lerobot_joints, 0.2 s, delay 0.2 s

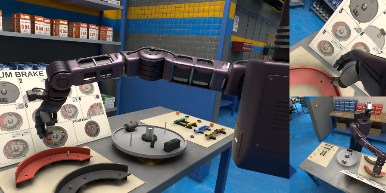R joints 97 1 -114 49 85 -70 77, 646 5 92, -16 7 -98, 89 -42 -18, 23, tips 12 21 105, 20 57 106, 5 57 105, -8 34 55, -18 33 50. Torso joints 634. Base. Camera 189 530 378, 28 -93 -22, -95 -30 8
{"j1.pos": 97.5, "j2.pos": 0.6, "j3.pos": -113.6, "j4.pos": 48.6, "j5.pos": 84.8, "j6.pos": -70.1, "j7.pos": 77.1, "grip.pos": 29, "thumb_x.pos": 12.5, "thumb_y.pos": 21.4, "thumb_z.pos": 104.7, "index_x.pos": 19.9, "index_y.pos": 56.8, "index_z.pos": 105.8, "middle_x.pos": 5.4, "middle_y.pos": 57.2, "middle_z.pos": 105.4, "ring_x.pos": -7.9, "ring_y.pos": 33.8, "ring_z.pos": 54.9, "little_x.pos": -17.6, "little_y.pos": 32.9, "little_z.pos": 49.9, "t1.pos": 633.6, "forward.pos": 0.0, "left.pos": 0.0, "turn_left.pos": 0.0}

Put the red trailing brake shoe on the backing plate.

{"j1.pos": 96.4, "j2.pos": 0.0, "j3.pos": -113.4, "j4.pos": 47.3, "j5.pos": 84.5, "j6.pos": -69.8, "j7.pos": 76.6, "grip.pos": 28, "thumb_x.pos": 12.5, "thumb_y.pos": 20.8, "thumb_z.pos": 104.6, "index_x.pos": 19.9, "index_y.pos": 57.2, "index_z.pos": 105.8, "middle_x.pos": 5.2, "middle_y.pos": 57.5, "middle_z.pos": 105.5, "ring_x.pos": -7.9, "ring_y.pos": 33.8, "ring_z.pos": 54.1, "little_x.pos": -17.4, "little_y.pos": 33.0, "little_z.pos": 49.9, "t1.pos": 633.6, "forward.pos": -0.1, "left.pos": -0.1, "turn_left.pos": 0.0}
